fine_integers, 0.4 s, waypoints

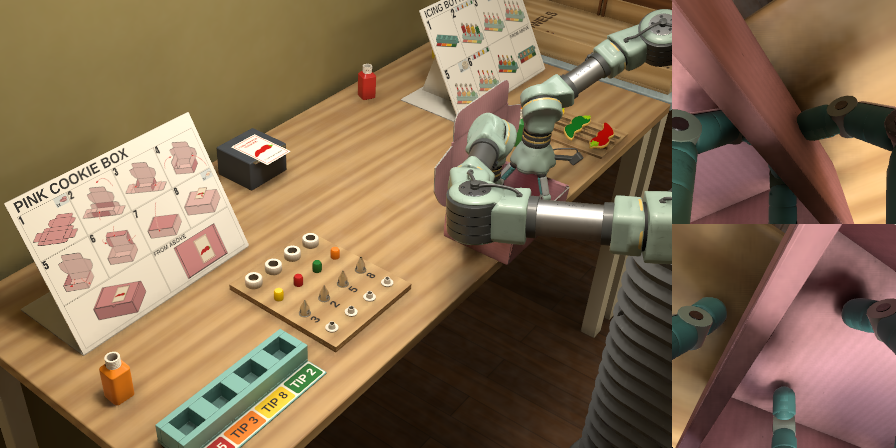R 520 -12 20, 0 -3 -100, -14 99 -3, 82, tips 0 -49 147, 42 25 147, -43 25 147. L 503 187 23, -1 5 -100, -14 99 5, 5, tips 0 17 131, 6 -4 129, -6 -4 129. Base. Camera -359 1406 1123, 59 -56 -59, -68 -73 1
51974,-1235,1982,2149,-31337,431,8214,0,-4895,14694,4182,2533,14720,-4269,2480,14717,50294,18677,2287,2237,-31290,-852,518,0,1698,13141,615,-440,12932,-568,-445,12903,0,0,0

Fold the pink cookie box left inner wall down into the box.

51654,-1337,8524,2125,-31363,579,8096,0,-4809,14655,4173,2423,14626,-4242,2417,14637,50329,18668,2106,2217,-31287,-897,0,0,325,12248,-885,460,11632,893,455,11679,-4,0,0
